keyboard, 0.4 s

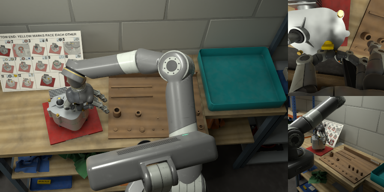R -216 1280 754, -1 100 0, 97 1 23, 2, tips 0 -14 157, 30 102 173, 0 11 159, -30 101 173. Base. Camera 1441, 4 84 54, 100 -4 0

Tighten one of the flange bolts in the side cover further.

> r5 x2 thumb 0 -13 8 middle 0 20 14 ring 0 0 -1
